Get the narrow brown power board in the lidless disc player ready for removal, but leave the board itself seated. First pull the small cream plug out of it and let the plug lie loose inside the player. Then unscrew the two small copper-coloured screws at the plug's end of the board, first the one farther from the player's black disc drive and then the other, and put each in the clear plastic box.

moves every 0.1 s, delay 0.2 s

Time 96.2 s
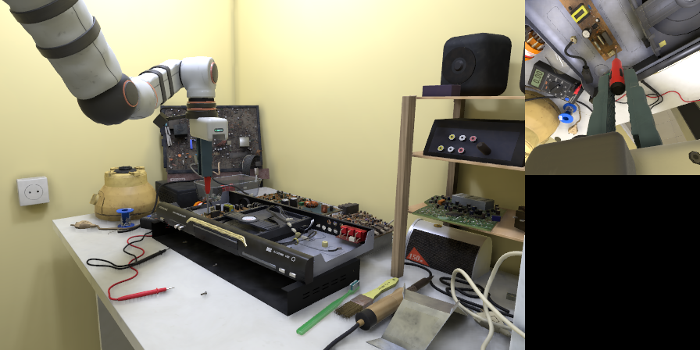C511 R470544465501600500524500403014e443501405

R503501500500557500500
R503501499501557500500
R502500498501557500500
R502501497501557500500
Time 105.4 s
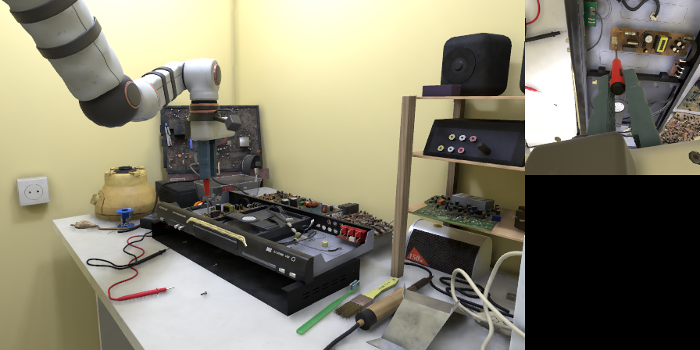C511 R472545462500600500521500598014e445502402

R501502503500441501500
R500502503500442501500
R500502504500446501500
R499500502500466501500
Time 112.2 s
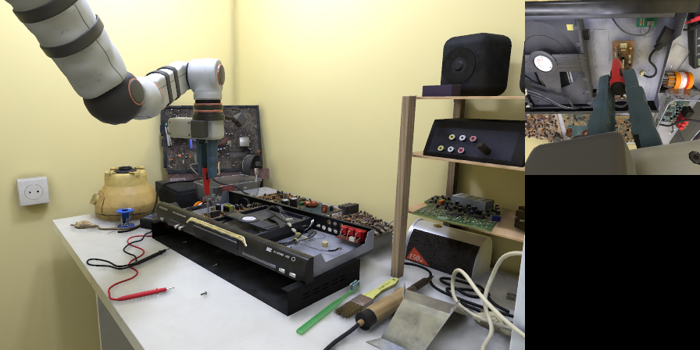C511 R474545463500600500412500547014e445501403

hold
hold
hold
R499499498501524500500
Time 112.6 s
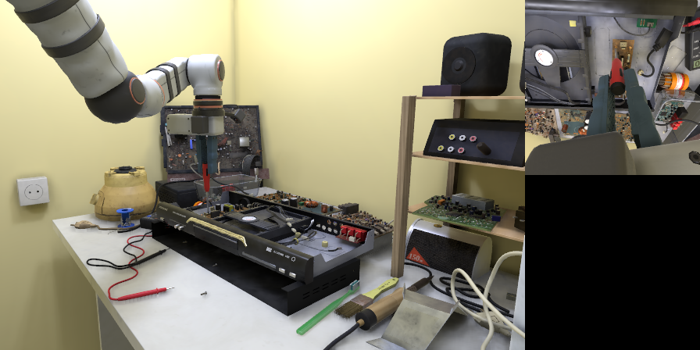C511 R474543464500600499411500547014e445501404

R498499496501549500500
R497499495500557500500
R497500496500557500500
R496500497501557500500
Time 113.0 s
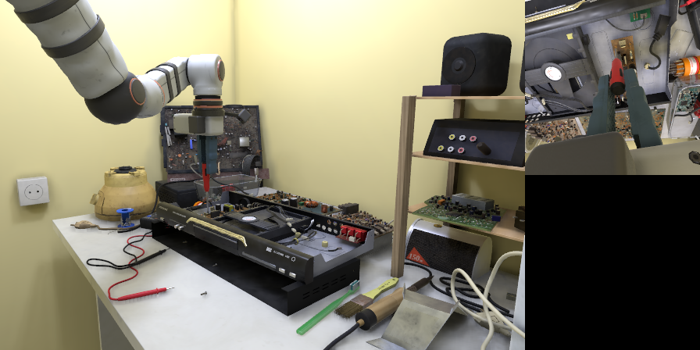C511 R473543463500600500443500582014e446501403

R495500497501557499500
R495500498500557499500
R495500499500557500500
R495499500500557500500
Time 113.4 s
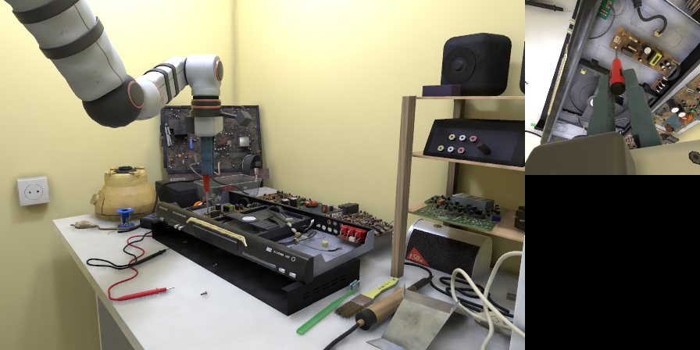C511 R472543462500600500526500596014e445502401

R495499501500557500500
R496500502500557500500
R496500502499557500500
R497500503499557500500
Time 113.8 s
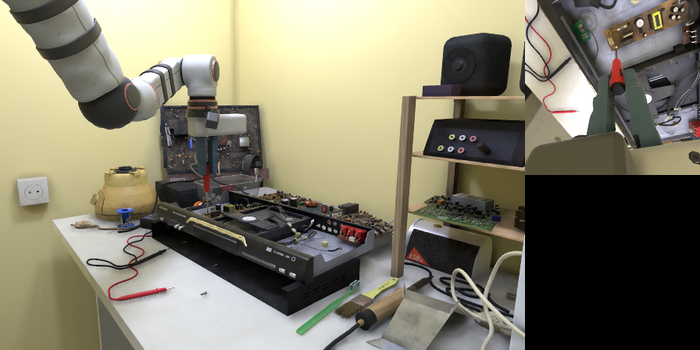C511 R470543462500600501591500541014e444503401

R498500503500557500500
R499499503500557500500
R499499503500557500500
R500500503500557500500
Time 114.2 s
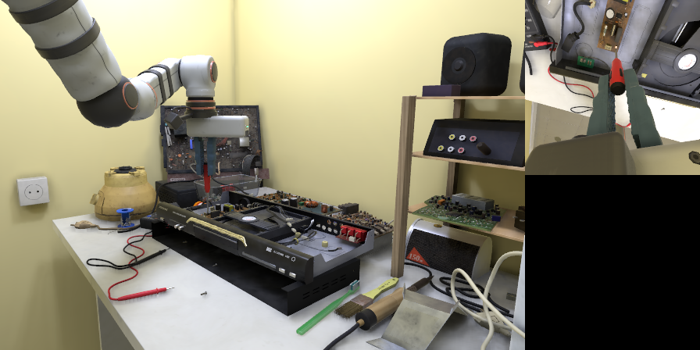C511 R470544464500600501590500457014e443502403

R501500503500557501500
R502499503500557501500
R503499502500557500500
R503500500500557500500
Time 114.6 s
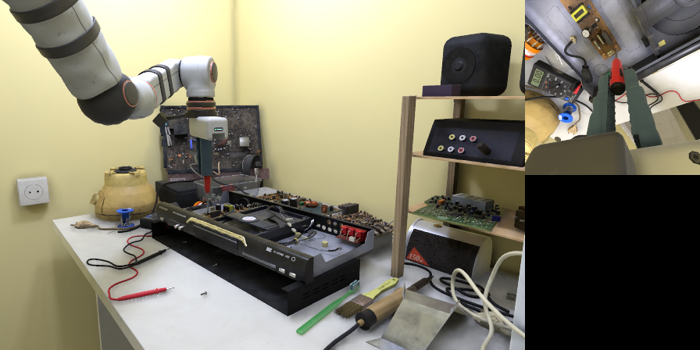C511 R470544465500600500524500403014e443501405

R503501499501557500500
R503501499501557500500
R503501498501557501500
R502500497501557501500
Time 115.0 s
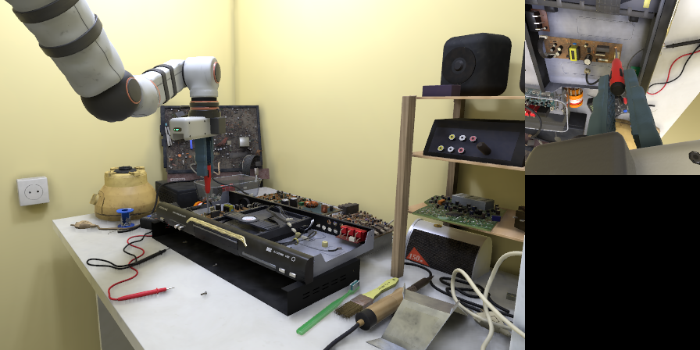C511 R472544466501600500441500419014e444500405

R502501497500553500500
R501502498500533500500
R499503499501507500500
R498502500501477500500
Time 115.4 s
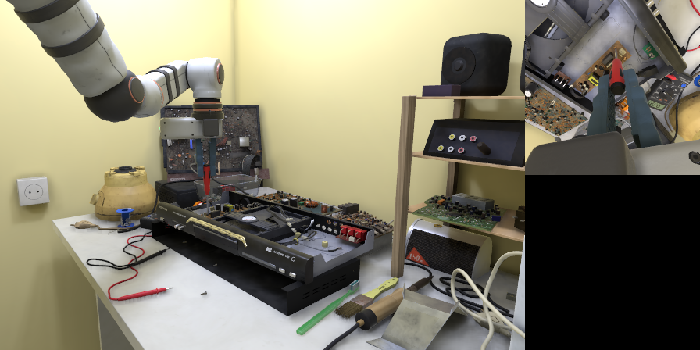C511 R473545465500600499401500487014e445500405

R497502501500454500500
R496502502499444499500
R495502502499442499500
R495502501499442500500
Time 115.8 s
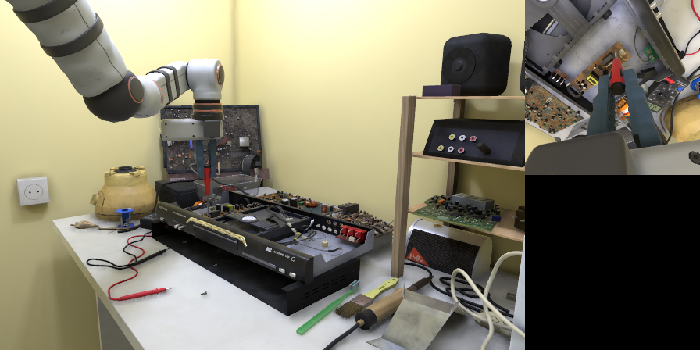C511 R473545465500600500415500447014e444500405

R495502500500442500500
R495502499500441500500
R494502498500441499500
R495502497500441499500
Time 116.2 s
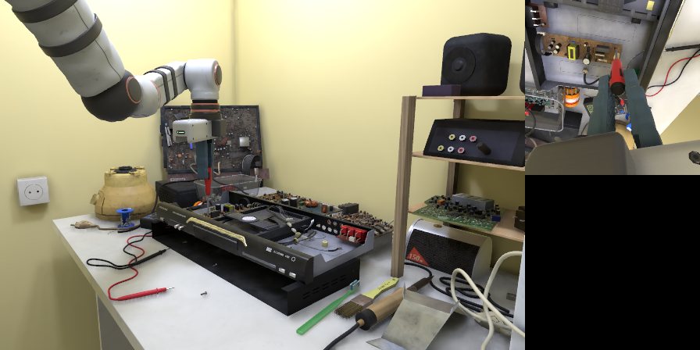C511 R471545466500600500486500401014e444501405

R496502497500442499500
R497502496500442500500
R497502496500441500500
R498502495500442499500
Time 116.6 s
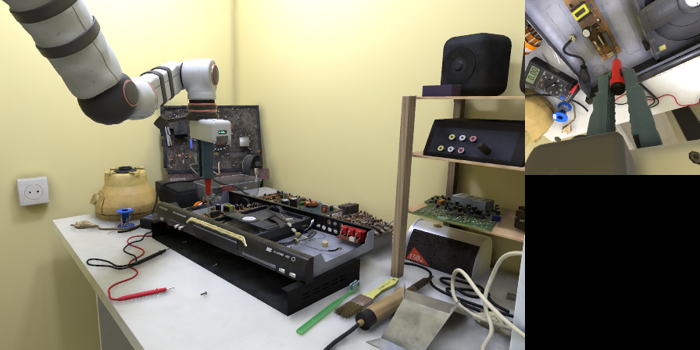C511 R470545464500600500567500426014e443502403

R499502495500442499500
R500502496500442500500
R501502496500441500500
R501502497500441500500
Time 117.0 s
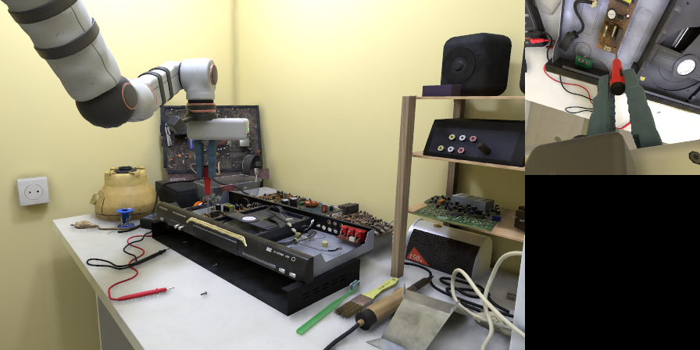C511 R470545463500600500600500505014e443503402

R502502497500442500500
R502502498500442500500
R503502499500441500500
R503502500499441501500
